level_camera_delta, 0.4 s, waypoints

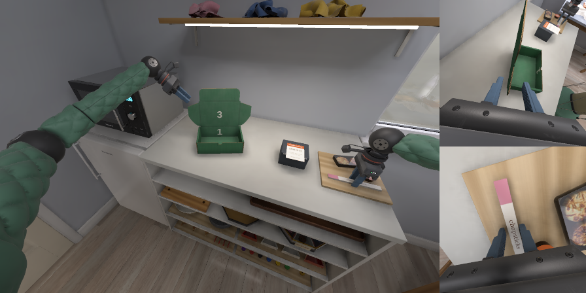R 559 533 440, 0 100 0, 38 0 93, 30. L -165 321 797, 71 71 0, 0 0 -100, 40. Base. Head 0 38. Camera 560, 0 62 78, 100 0 0

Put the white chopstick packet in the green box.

R500500500499500500496 L500500500 E500501
